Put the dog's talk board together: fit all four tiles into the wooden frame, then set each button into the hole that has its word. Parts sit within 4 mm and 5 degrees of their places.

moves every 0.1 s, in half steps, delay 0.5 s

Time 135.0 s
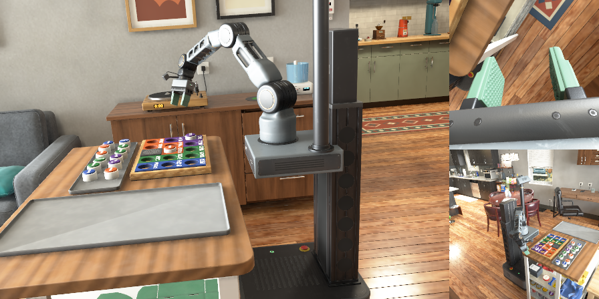C517 R442589729473591468423499564055e508514685

R434524392504484498500
R437524393502486499500
R436524395502486499500
R435522393504486498500
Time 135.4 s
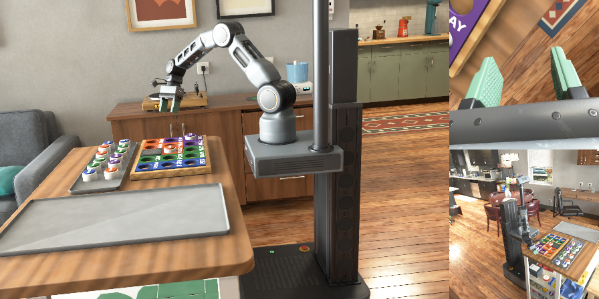C517 R430593710478592468418500557058e503513679

R434522392504484498500
R435518393504484498500
R436516395504486500500
R436518395503486501500
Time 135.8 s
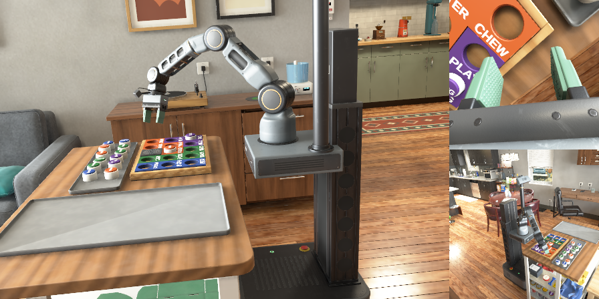C517 R416598687483593468412500547058e495515670

R442518404502486499500
R456520430502490499500
R473518457
R489510481
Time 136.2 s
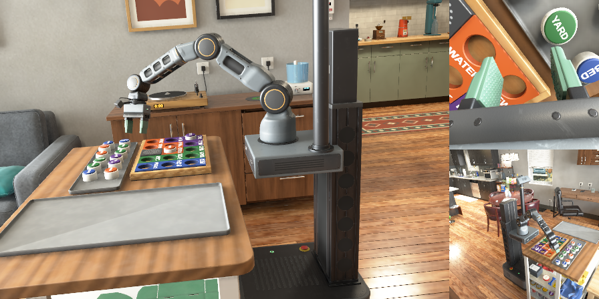C517 R402603663488595470407500536058e485522661

hold
R501498502500498500500
R499498503
hold
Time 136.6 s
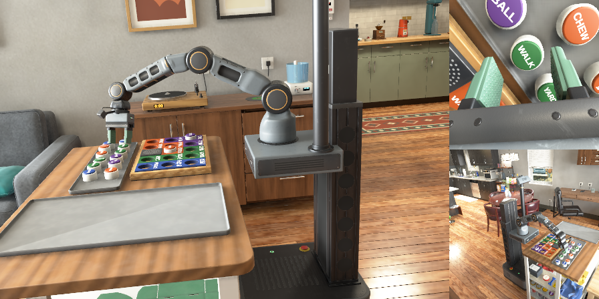C517 R391607645491595471404500528058e476533652

hold
R503512501
R502526499499502503500
R502532499
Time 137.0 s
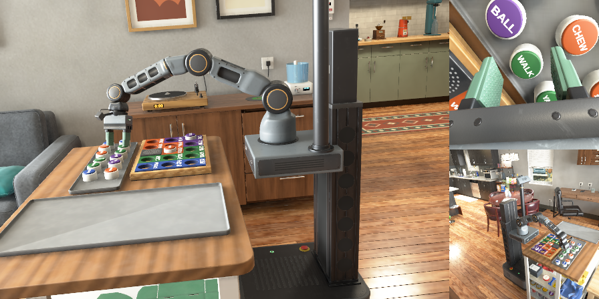C517 R390608644491595471404500527058e475535651

R500528500500500500500
R500520500
R500514500500500500480
R500508500
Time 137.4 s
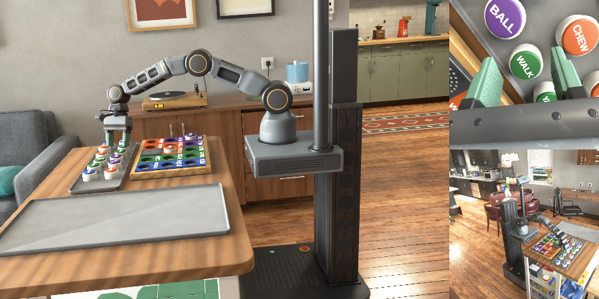C517 R390609644491595471404499527058e475535651

hold
hold
R500500500
hold
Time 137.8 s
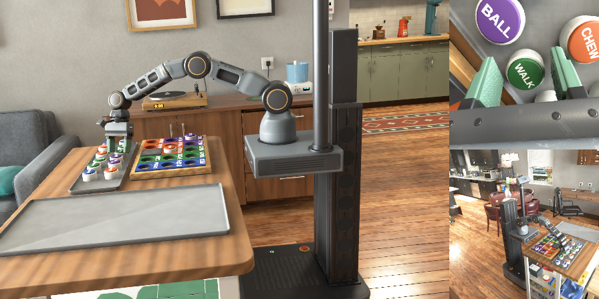C517 R390615644491595470404499528058e474537651

hold
hold
hold
R500486500500500500490
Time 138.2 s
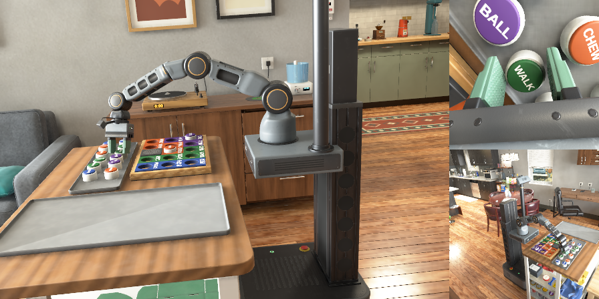C517 R390616644490595470404499528046e474537651

R500470500
R501458502
R503456501
R509466496
R520478491
R542480485
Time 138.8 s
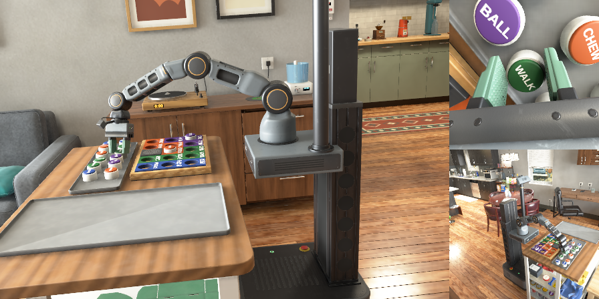C517 R390615644490595470404499528045e474537651

R561476478
R577478471
R584488467
R594494465
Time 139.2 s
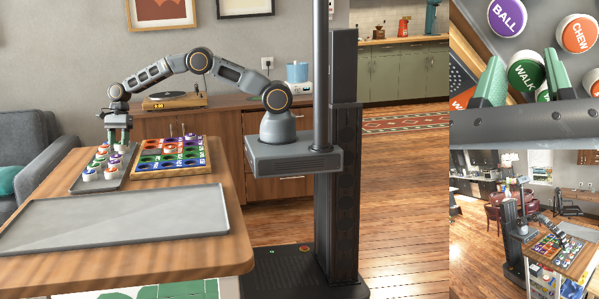C517 R391606643490595470404499528044e476533651

R599498465
R606500462
R613500458
R617500457501502497500
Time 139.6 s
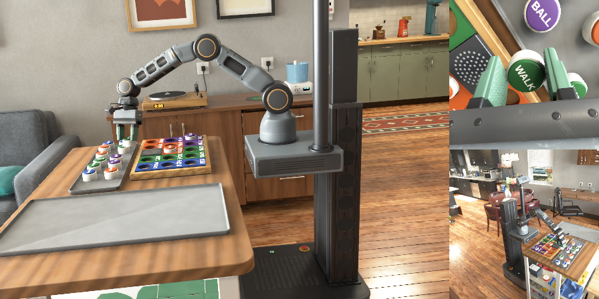C517 R403602639490595470404498528044e485520649

R618502456
R615506458
R606510462
R580512472
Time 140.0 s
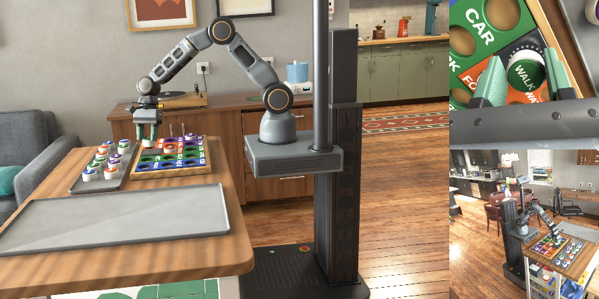C517 R424601631490595470404498528044e500506645

R551508481
R523504492
hold
R500500500
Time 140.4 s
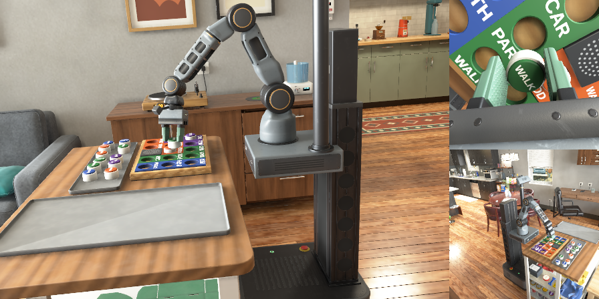C517 R449602621490595471404499529044e517498642

hold
R500502500
R499518498
R499534498500502500500
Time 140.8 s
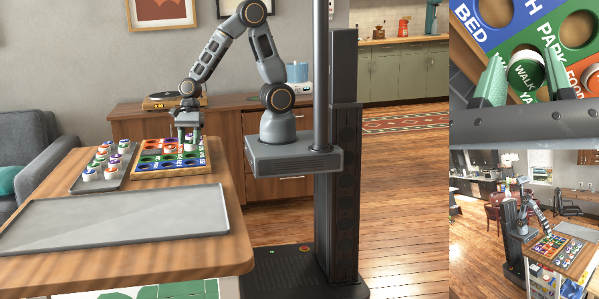C517 R461604617490595471404499529044e524495642

R499538498
R500532500
R500522500
R500512500500500500510
hold
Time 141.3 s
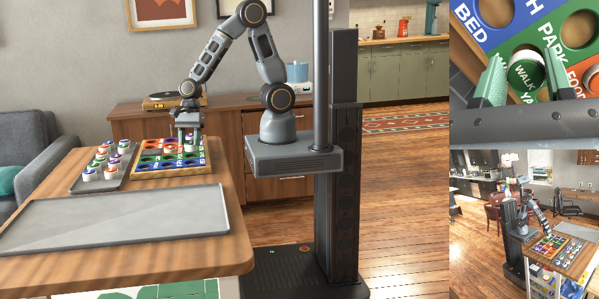C517 R461605617491595471404499529044e523496641

R500500500
hold
hold
R500500500
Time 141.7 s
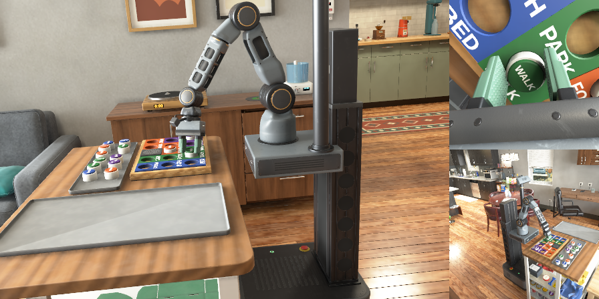C517 R461612616491595471405500530045e517498640

hold
hold
R500480500
R498462501
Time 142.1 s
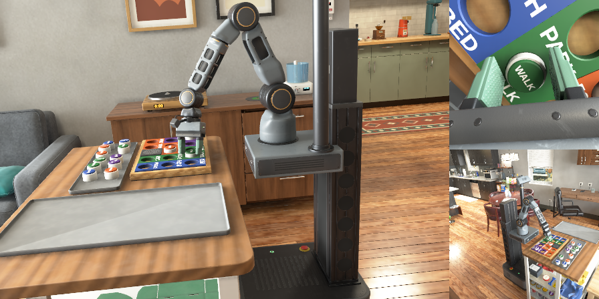C517 R461613616491595471404500530055e517498640

R483464501498502501500
R459478502496506502503
R424482502495514503500
R394482505493518503500
R373488506491520504500
R366494507489522505500
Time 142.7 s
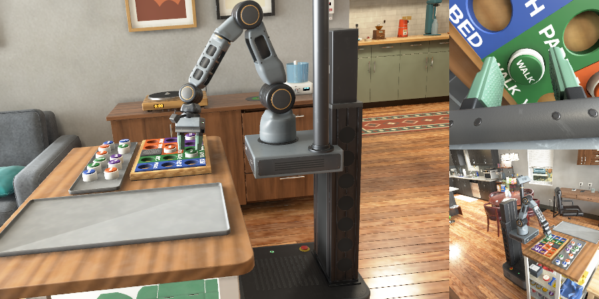C517 R460607617490595471405499530055e520496641

R366498507489524505500
R365498508490524507500
R365498508490522507500
R368498506490522507500
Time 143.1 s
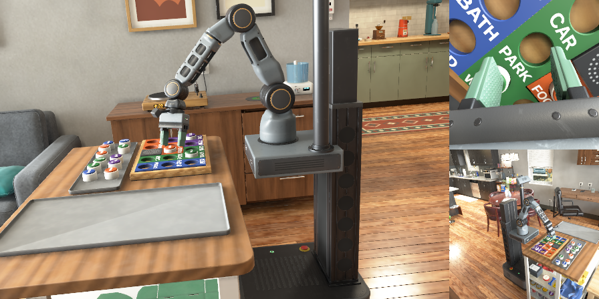C517 R442604617485593468408499539058e514499641

R375500507493522508500
R382504506493520508500
R394510505494518507500
R407518504494516507500
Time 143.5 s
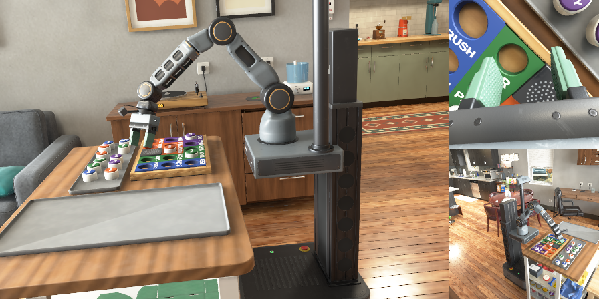C517 R413603619476590464416500555058e497508642

R433516503496512506500
R460512503
R483504501499502503500
R496502500
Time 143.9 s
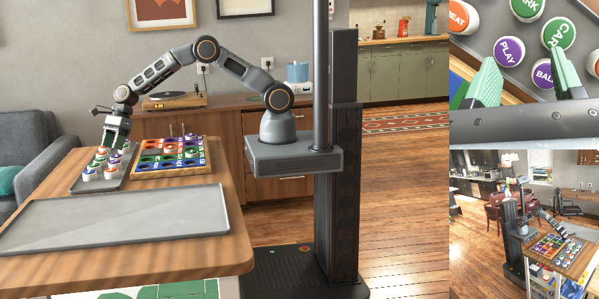C517 R387603621467587463425500567058e482523642

hold
R500500500
R500502500
R502512499
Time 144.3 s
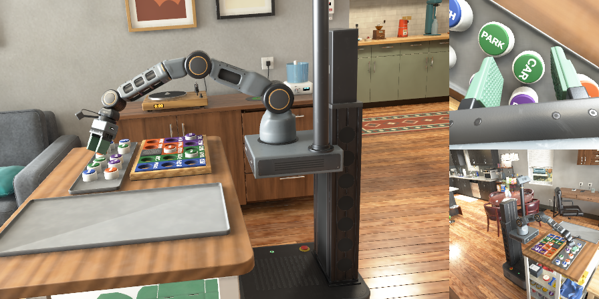C517 R374606622462585464430499571058e474536642

R502524499
R502530499
R500528500
R501522502
R500514500500502500480
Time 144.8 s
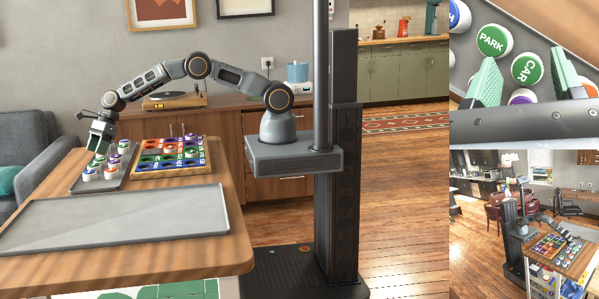C517 R374607622461585463430499572058e474537642

R500508500
R500504500
R500502500
hold
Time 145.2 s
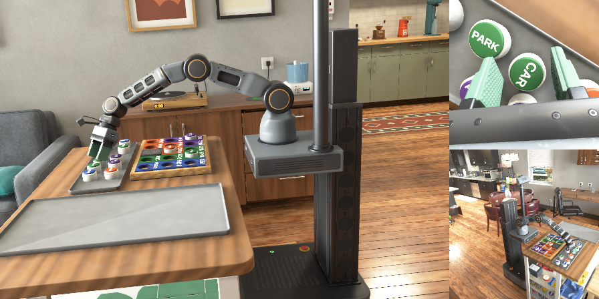C517 R375613621462585463430499572058e473539642

hold
hold
hold
R500486500500500500490
